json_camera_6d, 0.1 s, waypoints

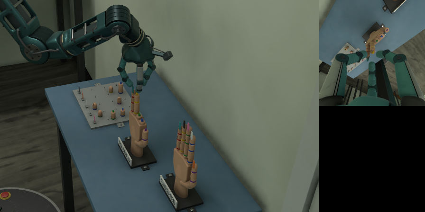R -67 -66 1500, -5 81 58, -76 34 -55, 27, tips 0 -22 152, 18 11 152, -19 11 152. Base. Camera 1088, 5 -81 -58
{"arm": {"position": [-0.067, -0.066, 1.500], "rotation": [0.642, 0.469, -0.607, -0.765, 0.342, -0.546], "gripper": 0.027, "thumb": [0.000, -0.022, 0.152], "index": [0.018, 0.011, 0.152], "middle": [-0.019, 0.011, 0.152]}, "base": [0.000, 0.000, 0.000]}

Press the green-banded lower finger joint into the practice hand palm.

{"arm": {"position": [-0.068, -0.106, 1.523], "rotation": [0.641, 0.470, -0.607, -0.766, 0.339, -0.546], "gripper": 0.028, "thumb": [0.000, -0.022, 0.152], "index": [0.020, 0.011, 0.153], "middle": [-0.019, 0.011, 0.153]}, "base": [0.000, 0.000, 0.000]}
